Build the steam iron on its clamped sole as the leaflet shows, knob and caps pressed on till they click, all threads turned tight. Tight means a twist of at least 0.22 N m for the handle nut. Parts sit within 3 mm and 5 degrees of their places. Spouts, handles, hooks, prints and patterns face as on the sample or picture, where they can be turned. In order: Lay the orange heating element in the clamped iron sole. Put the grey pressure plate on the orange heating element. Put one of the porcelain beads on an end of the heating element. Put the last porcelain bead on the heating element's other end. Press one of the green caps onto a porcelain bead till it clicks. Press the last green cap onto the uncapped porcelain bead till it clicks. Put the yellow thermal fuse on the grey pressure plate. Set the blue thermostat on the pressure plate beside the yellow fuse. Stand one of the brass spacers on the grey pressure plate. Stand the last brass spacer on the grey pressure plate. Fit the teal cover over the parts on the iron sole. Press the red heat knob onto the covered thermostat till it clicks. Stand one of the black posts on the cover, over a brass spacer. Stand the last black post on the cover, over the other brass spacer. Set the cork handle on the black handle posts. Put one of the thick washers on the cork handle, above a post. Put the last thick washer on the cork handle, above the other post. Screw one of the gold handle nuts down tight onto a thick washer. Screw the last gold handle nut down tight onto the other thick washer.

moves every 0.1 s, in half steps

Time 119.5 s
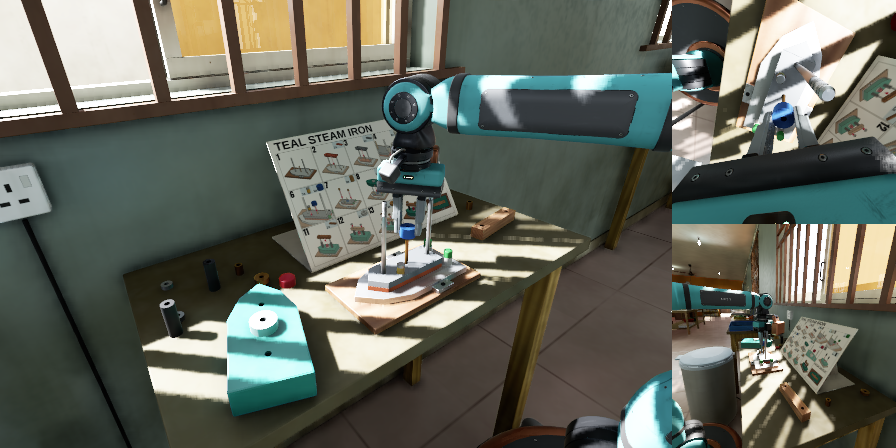C526 R529579405500600501406500535027

hold
hold
R499506498
R500514500
R500526500
R502532499
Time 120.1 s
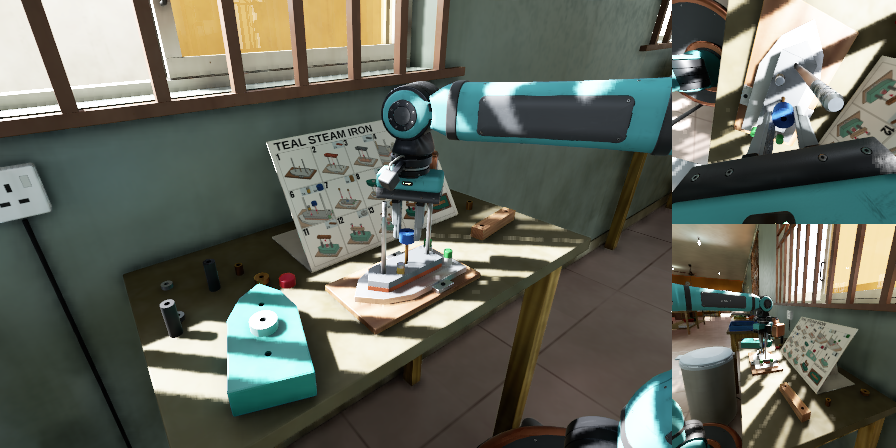C526 R529583406500600500406500535027

R501536497
R501534497500500500500
R501536497
R502534499
R502532499
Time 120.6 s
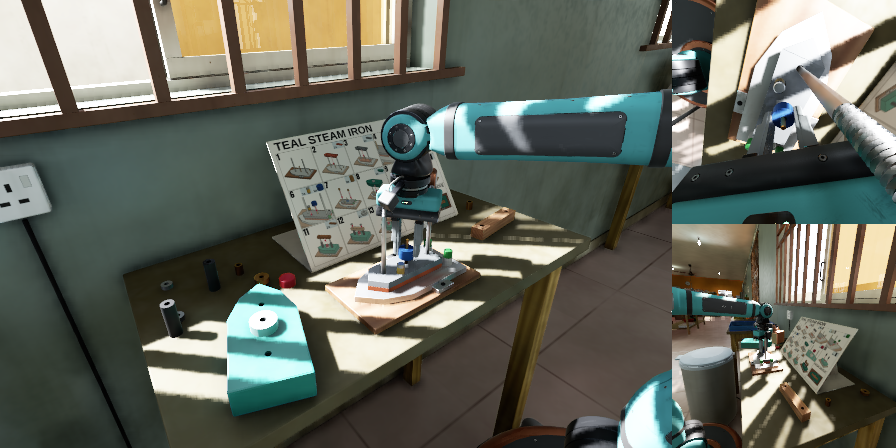C526 R529592405500600500406500535027

R501526497
R501514497
hold
hold
R502500499500500500514
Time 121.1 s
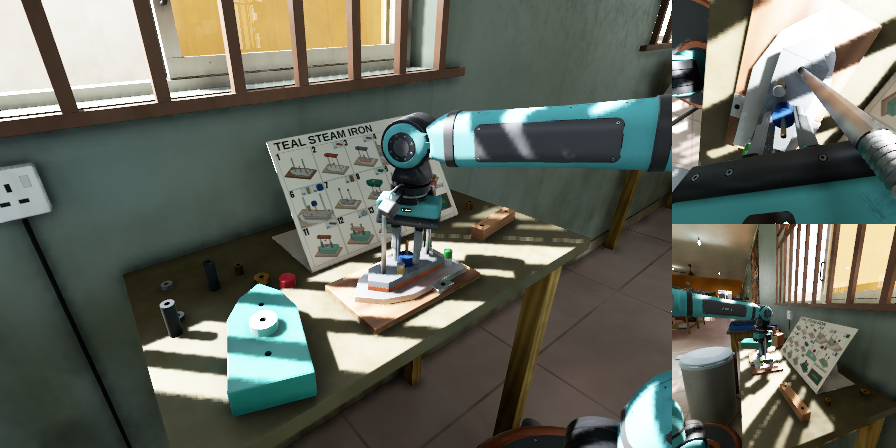C526 R529594405500600500406500535027

hold
hold
hold
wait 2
R501474497
R500448500
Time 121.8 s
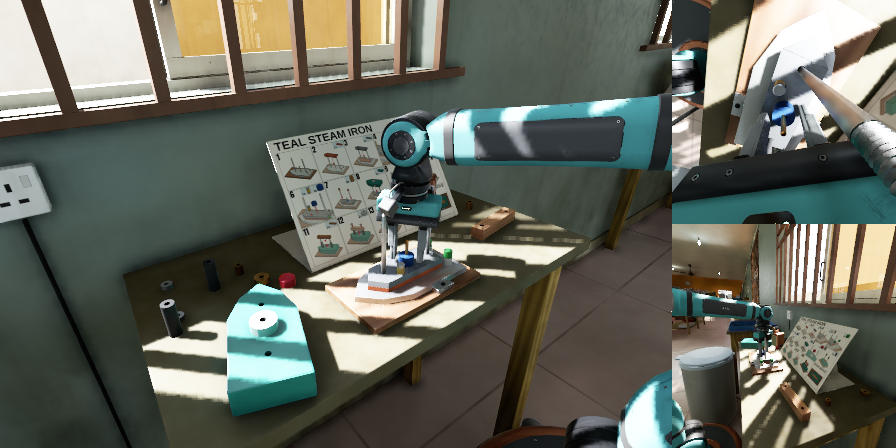C526 R529593405500600500406500535041

R499420503
R494406513
R485398535496498501500
R479400559493496503500
R487408580491494503500
